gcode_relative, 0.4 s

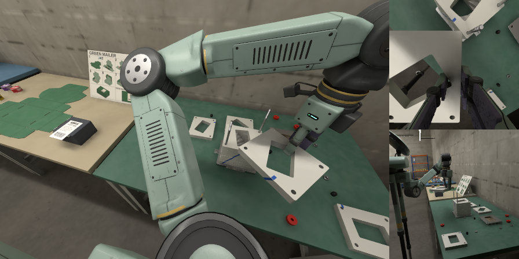R 517 -159 282, 1 0 -100, 74 -67 1, 20. Base. Camera 233 23 570, 67 20 -71, 28 -96 0

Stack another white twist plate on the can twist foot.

G91 G1 X82.7 Y42.0 Z13.3 A-0.1 B0.1 C18.9 S0.0
